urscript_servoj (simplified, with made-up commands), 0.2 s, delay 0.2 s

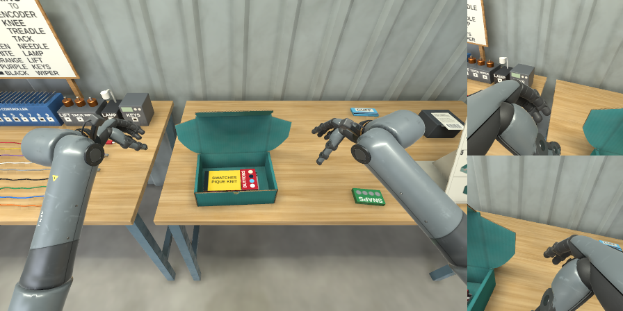R joints 12 50 -12 117 42 -65 54, 603 -257 182, 13 42 -90, 98 -21 5, 96, tips 16 -13 122, 29 106 123, 6 107 124, -18 107 121. L joints 7 23 5 121 31 -71 56, 598 267 210, 33 -62 -71, -89 -46 -1, 42, tips 16 -18 123, 26 -76 125, 6 -76 125, -15 -76 121. Torso joints 652. Base. Head 0 46. Camera 131 0 628, 69 0 -72, 0 -100 0
right: servoj([0.2165, 0.8660, -0.2031, 2.0401, 0.7380, -1.1262, 0.9409])
right: rq_move(0)
right: set_thumb([0.016, -0.013, 0.122])
right: set_index([0.029, 0.106, 0.123])
right: set_middle([0.006, 0.107, 0.124])
right: set_ring([-0.018, 0.107, 0.121])
left: servoj([0.1164, 0.4046, 0.0800, 2.1182, 0.5430, -1.2344, 0.9720])
left: rq_move(144)
left: set_thumb([0.016, -0.018, 0.123])
left: set_index([0.026, -0.076, 0.125])
left: set_middle([0.006, -0.076, 0.125])
left: set_ring([-0.015, -0.076, 0.121])
set_torso([0.652])
set_base([0.000, 0.000, 0.0000])
set_head([-0.0014, 0.8025])

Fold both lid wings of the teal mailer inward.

right: servoj([0.1699, 0.7804, -0.0754, 2.0088, 0.7894, -1.0411, 1.0505])
right: set_thumb([0.017, -0.013, 0.122])
right: set_middle([0.006, 0.107, 0.125])
left: rq_move(143)
left: set_index([0.026, -0.076, 0.124])
set_base([0.000, 0.000, -0.0003])
